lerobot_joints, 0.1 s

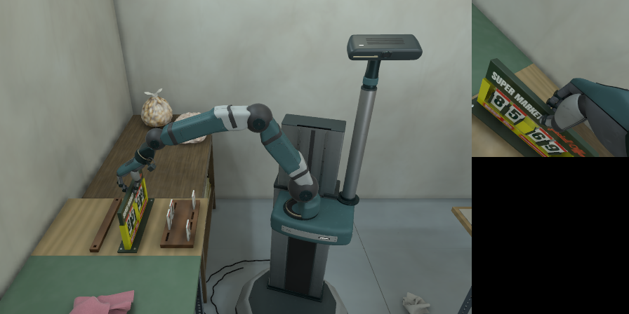R joints 71 25 83 34 0, 289 -604 1017, 1 -3 -100, 33 -94 3, 8, tips 16 35 124, 20 58 125, 4 58 125. Torso joints 519. Base. Camera 1177 105 1803, -81 -27 -52, -31 95 -1
{"j1.pos": 70.6, "j2.pos": 25.0, "j3.pos": 82.7, "j4.pos": 33.6, "j5.pos": 0.1, "grip.pos": 8, "thumb_x.pos": 15.7, "thumb_y.pos": 34.9, "thumb_z.pos": 124.2, "index_x.pos": 20.3, "index_y.pos": 57.8, "index_z.pos": 125.3, "middle_x.pos": 4.2, "middle_y.pos": 57.7, "middle_z.pos": 125.4, "t1.pos": 519.0, "forward.pos": 0.0, "left.pos": 0.0, "turn_left.pos": 0.0}

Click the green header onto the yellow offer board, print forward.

{"j1.pos": 70.5, "j2.pos": 25.1, "j3.pos": 82.8, "j4.pos": 33.4, "j5.pos": 0.2, "grip.pos": 0, "thumb_x.pos": 19.8, "thumb_y.pos": 70.1, "thumb_z.pos": 106.5, "index_x.pos": 19.6, "index_y.pos": 34.5, "index_z.pos": 114.6, "middle_x.pos": 4.7, "middle_y.pos": 45.2, "middle_z.pos": 118.8, "t1.pos": 519.0, "forward.pos": -0.1, "left.pos": 0.0, "turn_left.pos": 0.0}
